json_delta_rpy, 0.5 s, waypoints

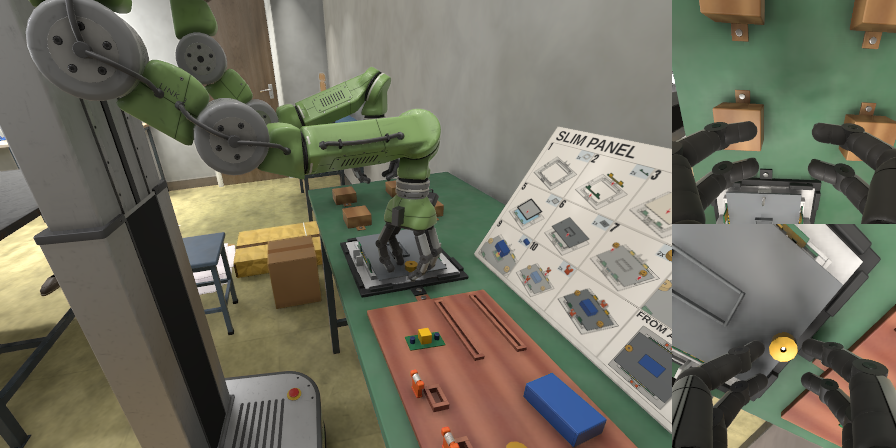R 455 -95 35, -7 -6 -100, 69 -72 -1, 34, tips 18 -25 146, 18 25 147, -18 25 147, -18 -25 146. L 461 266 99, 0 0 -100, 99 13 0, 45, tips 19 30 130, 18 -30 130, -18 -30 130, -18 30 130. Base. Camera 303 -667 411, 3 91 -42, 99 -7 -8

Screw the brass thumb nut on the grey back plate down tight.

{"right": {"position": {"x": 2.2, "y": -2.5, "z": -1.3}, "rotation": {"roll": 0.0, "pitch": 0.1, "yaw": 10.9}, "thumb": {"thumb_x": 0.0, "thumb_y": 0.2, "thumb_z": 0.4}, "index": {"index_x": 0.0, "index_y": -0.2, "index_z": -0.1}, "middle": {"middle_x": 0.0, "middle_y": 0.3, "middle_z": 0.1}, "ring": {"ring_x": 0.0, "ring_y": -0.1, "ring_z": -0.1}}, "left": {"position": {"x": 0.4, "y": -0.3, "z": 0.6}, "rotation": {"roll": 0.0, "pitch": -0.8, "yaw": -0.1}, "thumb": {"thumb_x": 0.0, "thumb_y": -0.2, "thumb_z": 0.0}, "index": {"index_x": 0.0, "index_y": 0.6, "index_z": -0.1}, "middle": {"middle_x": 0.0, "middle_y": -0.1, "middle_z": -0.1}, "ring": {"ring_x": 0.0, "ring_y": -0.4, "ring_z": -0.1}}, "base": {"forward": 0.2, "left": -0.4, "turn_left": 0.0}}
